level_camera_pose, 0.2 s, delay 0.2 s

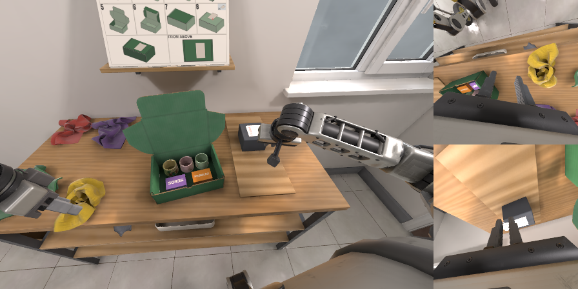R 187 375 381, 8 85 52, -99 0 16, 14. L -358 362 152, 16 98 16, -92 9 38, 40. Base. Head -17 45. Camera 532, 0 71 71, 100 0 0
R547594345508585552401500516014 L411591288516598516408509538040 B500500500 E500500

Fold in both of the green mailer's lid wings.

R542591351499592540401505486040 L410585304534593511423520561040
